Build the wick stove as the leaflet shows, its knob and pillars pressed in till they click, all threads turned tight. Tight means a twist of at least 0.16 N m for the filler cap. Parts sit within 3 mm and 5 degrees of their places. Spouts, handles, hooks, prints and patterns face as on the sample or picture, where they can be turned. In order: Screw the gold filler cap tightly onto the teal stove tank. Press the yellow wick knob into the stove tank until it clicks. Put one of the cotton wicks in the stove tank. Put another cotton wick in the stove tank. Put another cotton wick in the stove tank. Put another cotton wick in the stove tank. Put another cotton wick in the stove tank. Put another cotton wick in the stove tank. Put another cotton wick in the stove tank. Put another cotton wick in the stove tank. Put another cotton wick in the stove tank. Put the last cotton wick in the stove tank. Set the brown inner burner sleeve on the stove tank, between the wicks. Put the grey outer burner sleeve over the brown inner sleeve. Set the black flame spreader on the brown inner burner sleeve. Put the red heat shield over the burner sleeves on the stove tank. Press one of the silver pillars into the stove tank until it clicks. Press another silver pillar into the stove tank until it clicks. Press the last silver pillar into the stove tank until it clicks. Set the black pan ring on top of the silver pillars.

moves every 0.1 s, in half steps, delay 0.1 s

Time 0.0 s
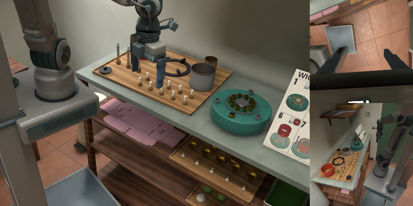C537 R493628452500600499564500423110e409543457

hold
B500500497
B499500491
B498500480
B496500469
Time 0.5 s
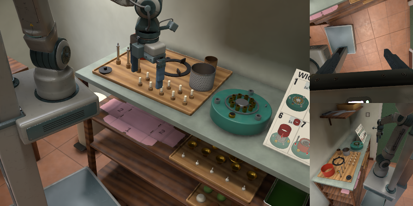C537 R493628450500600499563500422110e409543457

R499500497 B495500459
B495500452
B494500444
B493500437
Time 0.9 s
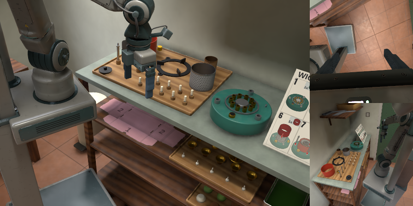C537 R486628437500600499553500415110e404543455

B492501430
B492501425
R500500500 B491501420
B491501418
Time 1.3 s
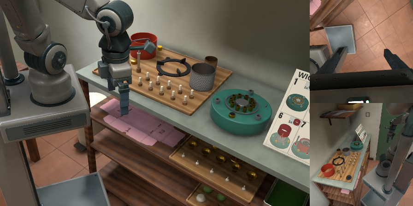C537 R472628418500600499535500406110e396543452

B491501415
B491501415
R500500500 B490501415
B490501417
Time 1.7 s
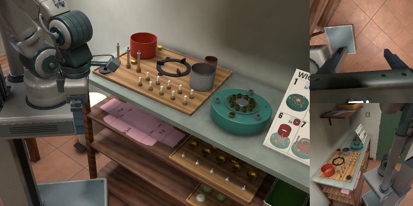C537 R451628399500600500511500401110e385543450

B491501420
B492501424
B493501429
B493501435
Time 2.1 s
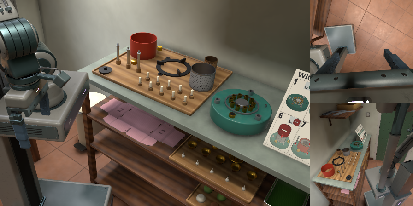C537 R426628386500600500488500401110e374543451

B494501443
B494501451
R503500501 B495501460
B496500468
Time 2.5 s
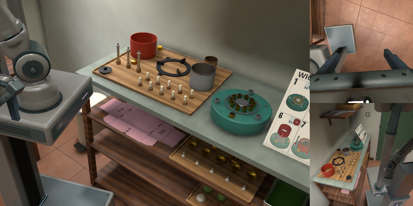C537 R408628381499600500472500404110e367543454

B498500478
B499500487
R503500501
hold
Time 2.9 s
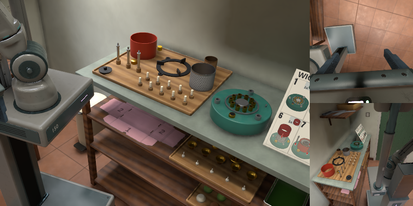C537 R402628380499600500467500406110e364543455

hold
hold
hold
B503500498
B513500493
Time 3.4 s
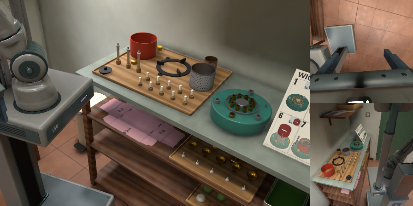C537 R402628380499600500467500406110e364543455

B529500486
B544499477
B554498471
B558498469
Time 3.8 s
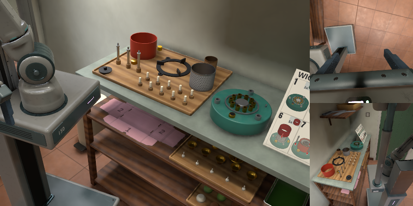C537 R409628376500600500464500407110e373543452

B557498473
B550499477
B539499482
B524499489
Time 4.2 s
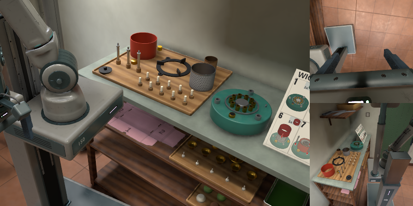C537 R422628366499600500457500410110e392543445

hold
hold
hold
hold
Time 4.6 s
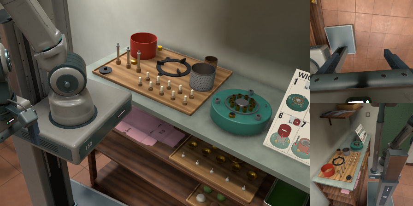C537 R425628363499600500454500411110e398543442

hold
hold
hold
B500500501
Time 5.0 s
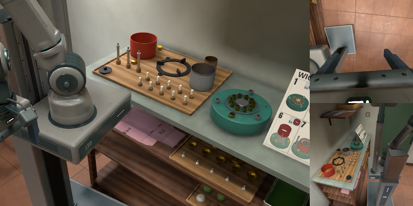C537 R425628363499600500455500411110e397543442

B500500507
B500500518
B500500530
R503500500 B501500541
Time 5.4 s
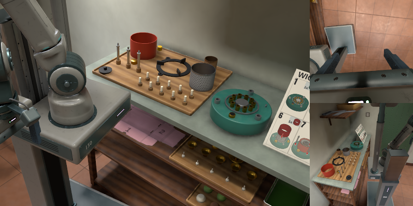C537 R427628363499600500456500410110e398543442

B501500550
B501500559
B500500566
B500500572
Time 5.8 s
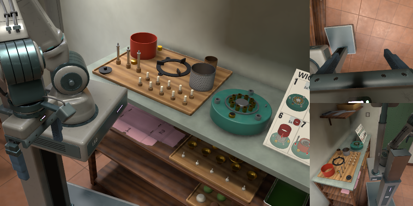C537 R442628366499600500469500405110e402543440

B501500577
B501500581
R503500501 B501500583
B501500584
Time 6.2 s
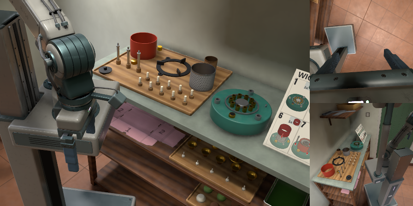C537 R463628373499600500490500400110e408543437

B501500583
B501500582
B501500578
B501500572
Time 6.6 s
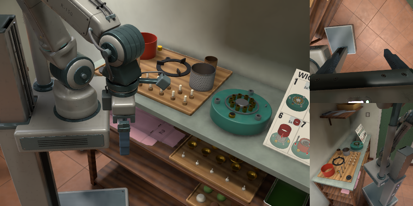C537 R484628387500600499514500401110e415543436

B501500565
B501500558
B501500549
R500500498 B500500539
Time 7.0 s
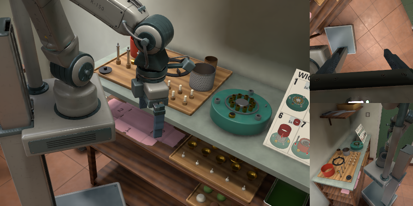C537 R498628402500600499533500406110e421543436

R498500498 B500500528
B500500518
hold
R500500500
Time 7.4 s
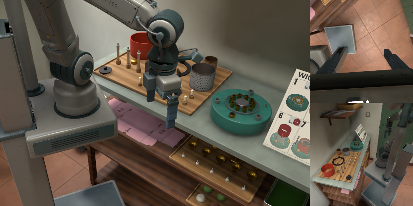C537 R503628409500600499542500409110e424543437

hold
hold
hold
B500500501
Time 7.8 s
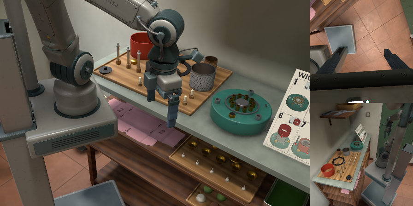C537 R503628409500600499542500409110e424543437

B502500510
B506500525
R502500502 B511500545
B514501560
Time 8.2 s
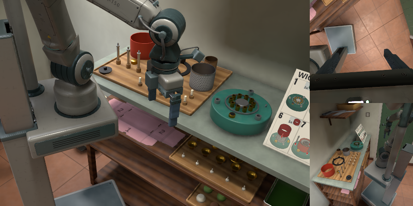C537 R505628412500600500544500410110e425543437

B516501569
B517501571
R500500500 B516501568
B514501561
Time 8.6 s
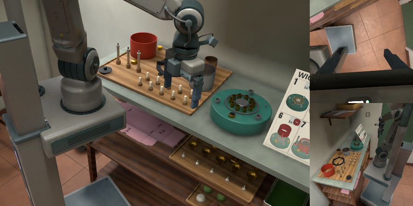C537 R519628432500600499560500420110e436543442

B511501547
B507500529
B503500511
R499500497
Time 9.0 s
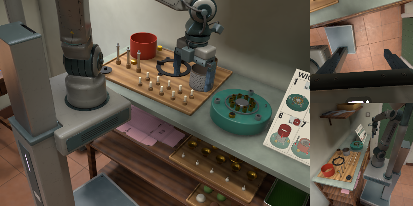C537 R528628450500600499571500429110e443543448

hold
hold
hold
hold
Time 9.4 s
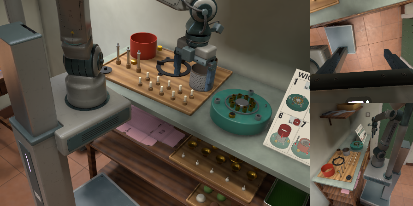C537 R528628450500600499571500429110e444543448

hold
R501500503
R504496509
R507490523499498497500
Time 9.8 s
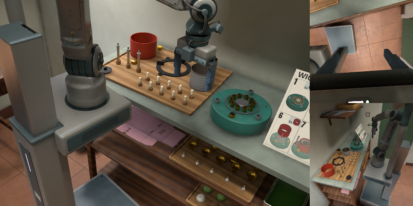C537 R528628450500600499571500429110e444543448

R511484539497498493500
R514480555498496492500
R516478570497496489500e496490526
R517476585497494489500e496490530
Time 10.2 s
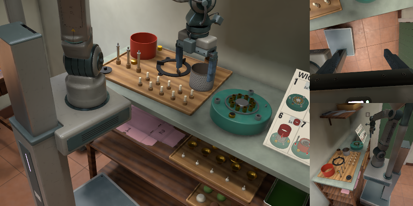C537 R530624459504600498572495431110e443541452

R513476602497494489500e496488542
R510480618498492487500e498486550
R504486629500490488500e497486555
R494494637499490490500e500488558
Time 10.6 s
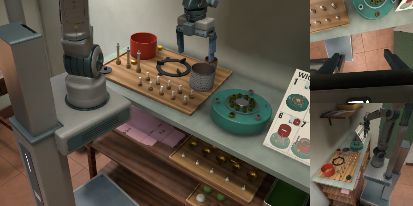C537 R533620481513599496575488435110e443539460

R485502645500490493500e502490562
R474512650500488496500e504492563
R461524649501488498500e504494563
R451536646501488498500e506496564
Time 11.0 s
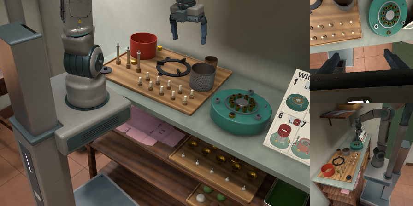C537 R529622512518598497579484441110e443536474

R441546640502490501500e506498564
R430552631502490504500
R421558618502490508500
R417560606501490510500
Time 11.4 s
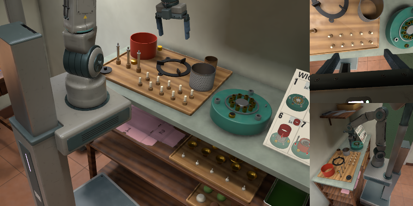C537 R515632540516599498583485447110e444536487

R416560592503492511500e512506549
R416556578503492511500e513508541
R421552562503494511500e513508536
R424546552501496510500e512508535
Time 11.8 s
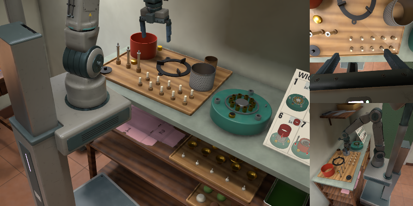C537 R498645558509600500587492452110e447537498

R435540542501496510500e511506528
R444532531501496510500e510506522
R457522521500498507500
R470514515501500505500
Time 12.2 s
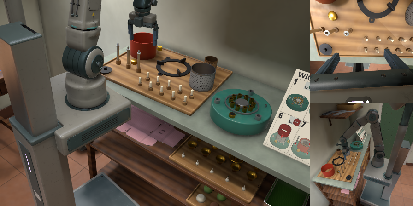C537 R484653566502600500589498454110e449539504

R484508507
hold
R500500500
hold
hold
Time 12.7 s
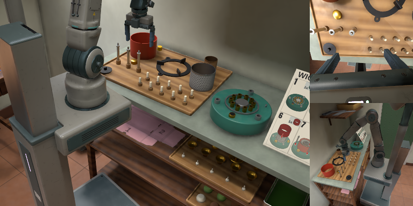C537 R482654567500600500589500453110e449539506

R503508511
R502518527
R504536551
R505550573
